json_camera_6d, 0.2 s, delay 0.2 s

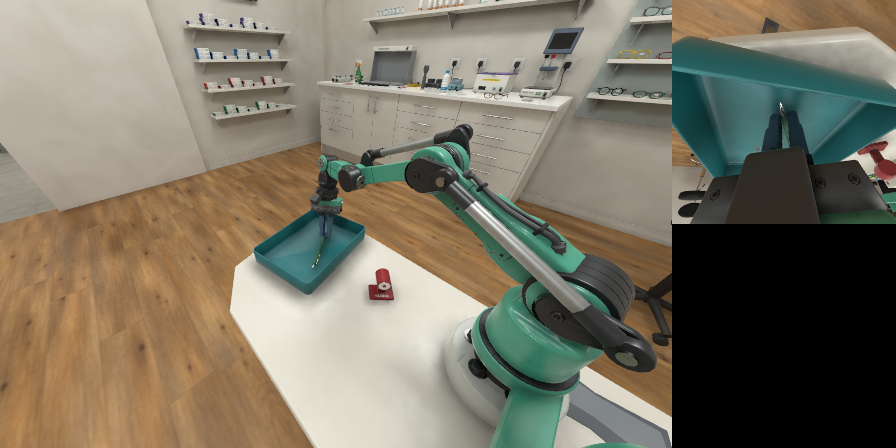R -28 21 612, -6 94 34, 98 12 -17, 8. Camera 402, 0 -80 -59
{"arm": {"position": [-0.028, 0.021, 0.612], "rotation": [0.199, -0.320, 0.926, 0.978, 0.118, -0.170], "gripper": 0.008}}

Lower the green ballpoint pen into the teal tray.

{"arm": {"position": [-0.028, 0.022, 0.613], "rotation": [0.199, -0.320, 0.926, 0.978, 0.118, -0.169], "gripper": 0.035}}
